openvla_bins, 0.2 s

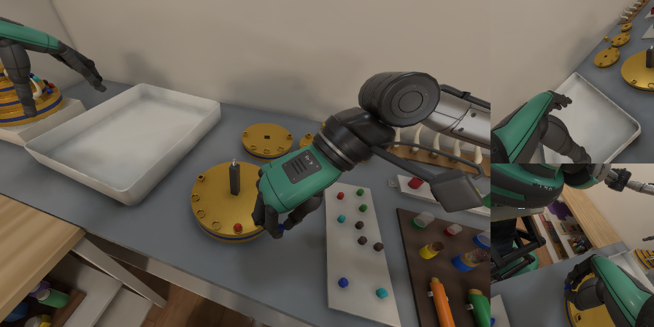R 58 98 318, 0 70 71, -96 20 -20, 4, tips 15 36 124, 24 55 126, 6 55 125, -10 41 57, -21 40 52. L -328 -123 370, -1 70 71, -57 58 -58, 96, tips 15 12 123, 21 -106 124, 4 -106 125, -13 -107 122, -28 -104 102. Base. Head -3 31. Camera 406, 1 -70 -72

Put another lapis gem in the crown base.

94 121 136 128 128 128 0 128 128 128 128 128 128 128 128 128 128 129 127 128 129 127 128 128 128 128 128 128 255 128 128 128 128 128 128 128 128 128 128 128 128 128 128 128 128 128 128 128 128
